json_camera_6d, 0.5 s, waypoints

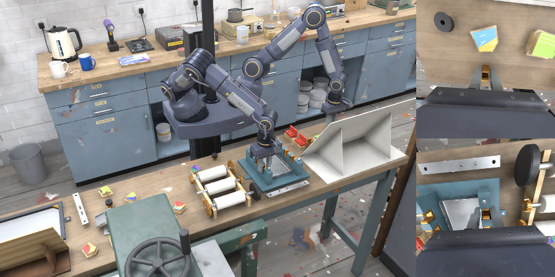R 223 117 1394, 4 82 56, -92 25 -29, 24. L 598 -70 1711, 4 82 57, -92 25 -29, 19. Base. Camera 964, -5 -82 -57
{"right": {"position": [0.223, 0.117, 1.394], "rotation": [0.383, 0.509, -0.771, -0.923, 0.248, -0.294], "gripper": 0.024}, "left": {"position": [0.598, -0.070, 1.711], "rotation": [0.385, 0.511, -0.768, -0.922, 0.252, -0.294], "gripper": 0.019}, "base": [0.000, 0.000, 0.000]}

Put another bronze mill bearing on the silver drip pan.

{"right": {"position": [0.222, 0.108, 1.386], "rotation": [0.382, 0.511, -0.770, -0.923, 0.249, -0.294], "gripper": 0.024}, "left": {"position": [0.596, -0.081, 1.703], "rotation": [0.384, 0.511, -0.769, -0.922, 0.252, -0.294], "gripper": 0.000}, "base": [0.000, 0.000, 0.000]}
